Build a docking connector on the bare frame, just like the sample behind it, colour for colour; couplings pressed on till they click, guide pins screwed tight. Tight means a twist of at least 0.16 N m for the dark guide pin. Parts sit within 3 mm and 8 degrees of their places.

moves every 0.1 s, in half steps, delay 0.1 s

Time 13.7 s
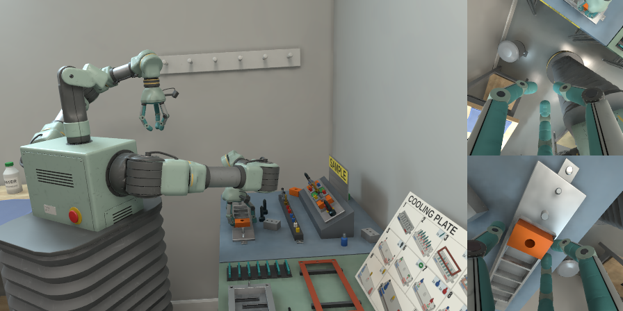C515 R494660590499600499400499498057t500425647i514511647m486511647e517595523 L423565604500600500587500450029t500523647i519489646m481489646e356527609

Rt500498500i504500500m496500500
Ri503501500m497501500
Ri503501499m497501499
Ri503502499m497502499
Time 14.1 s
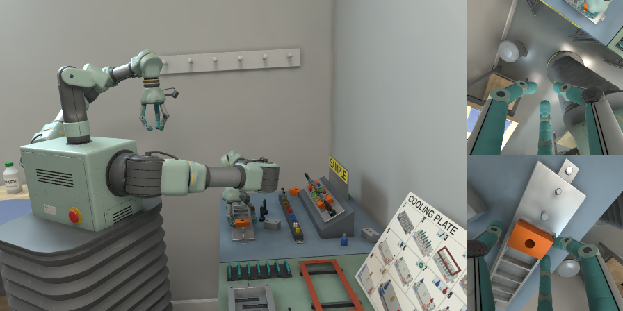C515 R494660590499600499400499498064t500423647i518511647m482511647e517595523 L423565604500600500587500450029t500523647i519489646m481489646e356527609

Rt500501499
Ri504502500m496502500
Rt500501500i504502501m496502501
R498494499
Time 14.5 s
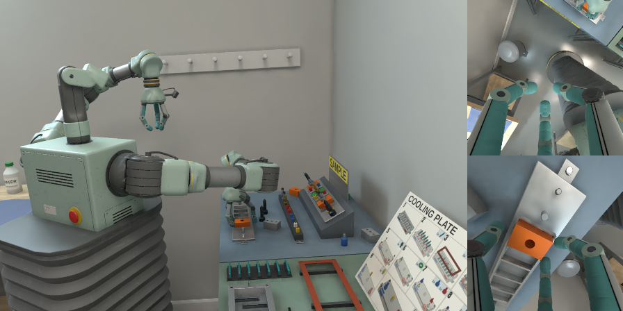C515 R494660589499600499400499498068t500424646i522513646m478513646e517595523 L423565604500600500587500450029t500523647i519489646m481489646e356527609

R498480499i502501500m498501500
R499458497
R502432488500502500500
R509408475500506500500
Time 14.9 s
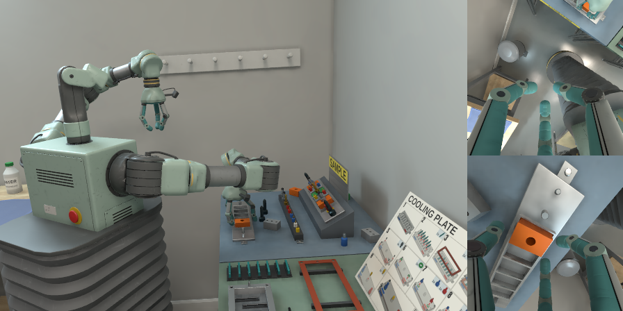C515 R494657590499600499400499498072t500424647i524514647m476514647e517594523 L423565604500600500587500450029t500523647i519489646m481489646e356527609

R516388459500508500500
R523370447500510500500
R526362437501510498500
R529358432500512500500
